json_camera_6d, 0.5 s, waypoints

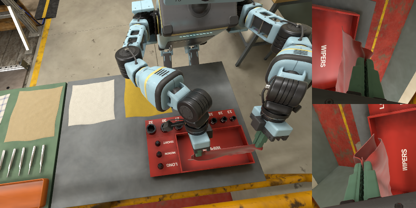R 145 165 542, 20 78 59, -8 -59 80, 3. L 352 134 540, 4 81 59, 8 59 -81, 2. Base. Camera 775, -6 -41 -91
{"right": {"position": [0.145, 0.165, 0.542], "rotation": [-0.976, 0.208, 0.062, -0.075, -0.593, 0.802], "gripper": 0.003}, "left": {"position": [0.352, 0.134, 0.540], "rotation": [0.996, -0.075, 0.040, 0.076, 0.586, -0.807], "gripper": 0.002}, "base": [0.000, 0.000, 0.000]}

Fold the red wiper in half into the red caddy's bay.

{"right": {"position": [0.151, 0.203, 0.552], "rotation": [-0.977, 0.205, 0.059, -0.073, -0.584, 0.809], "gripper": 0.005}, "left": {"position": [0.359, 0.172, 0.550], "rotation": [0.996, -0.078, 0.037, 0.075, 0.579, -0.812], "gripper": 0.005}, "base": [-0.001, 0.000, 0.000]}
